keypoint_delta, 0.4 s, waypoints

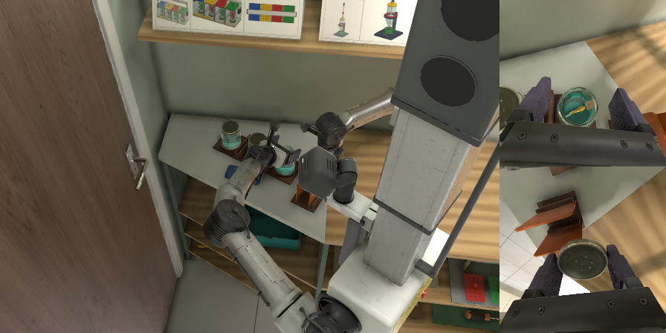R 205 1378 1062, 0 100 0, 60 0 80, 65. L 81 1414 1163, 60 45 66, 74 0 -67, 84. Base. Camera 1540, -2 79 61, 100 3 0

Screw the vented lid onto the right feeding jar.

R482502515507500507495500491 L491561490513439515513438515 B500500500
